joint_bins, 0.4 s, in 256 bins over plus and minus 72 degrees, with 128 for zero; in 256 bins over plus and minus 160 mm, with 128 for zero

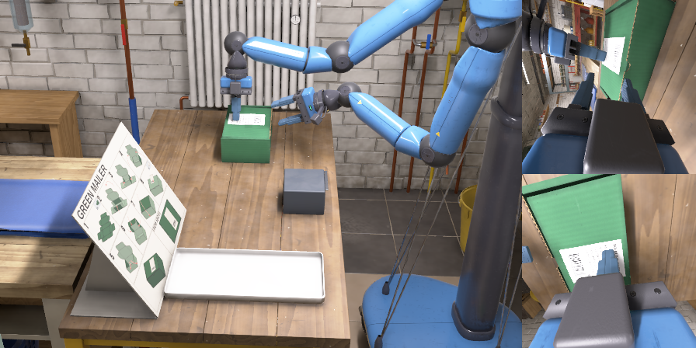R joints 1 45 59 12 -103 -84, 683 -176 98, 2 20 -98, 100 -6 1, 0. L joints -48 8 99 -40 -50 -48, 550 -135 127, 90 -24 -37, -36 9 -93, 52. Torso joints 721. Base. Camera 644 1732 1008, -2 -86 -51, -100 2 0

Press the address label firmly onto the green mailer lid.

128 116 152 129 116 131 1 134 123 159 144 89 111 251 128 128 128 128
